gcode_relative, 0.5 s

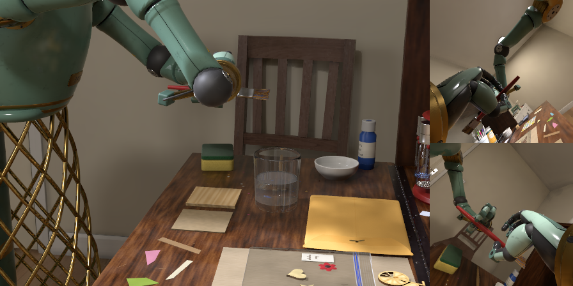R 427 -72 191, -7 77 -64, 6 64 76, 17, tips 14 19 90, 14 60 91, 5 37 62. L 374 -73 185, -5 -91 -42, 2 42 -91, 1, tips 15 -28 90, 16 -45 91, 6 -37 53. Camera 608 -1159 397, -17 95 -27, 98 18 0

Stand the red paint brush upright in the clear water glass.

T1 G91 G1 X4.2 Y-57.4 Z32.2 A-3.2 B0.7 C-12.4 S17.5
T2 G91 G1 X25.2 Y-12.8 Z19.9 A-2.7 B13.9 C5.0 S0.0
